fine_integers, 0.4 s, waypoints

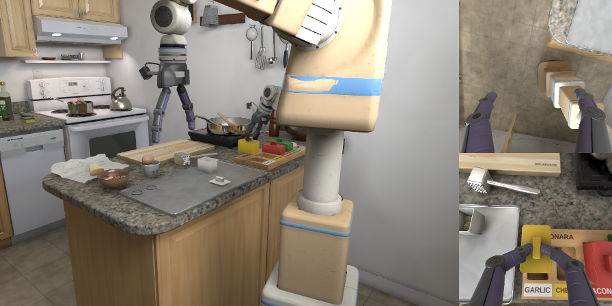R 394 -481 1037, 47 -13 -87, -27 -96 0, 7, tips 0 -10 144, 0 13 146. L 294 286 1221, 0 0 -100, 0 -100 0, 126, tips 0 75 146, 0 -74 147. Base. Camera -115 926 1376, 38 -89 -27, -92 -40 1
39370,-48067,103727,29430,-4076,7767,718,0,-1029,14443,0,1350,14556,29443,28593,122119,31405,10,-29,12610,0,7456,14602,0,-7401,14657,0,0,0

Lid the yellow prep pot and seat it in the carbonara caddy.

36872,-53476,103002,29345,-4047,7618,0,0,1237,13136,0,-2259,12439,29436,28567,122126,31409,13,-17,12610,0,7456,14602,0,-7401,14657,-32,7,-7
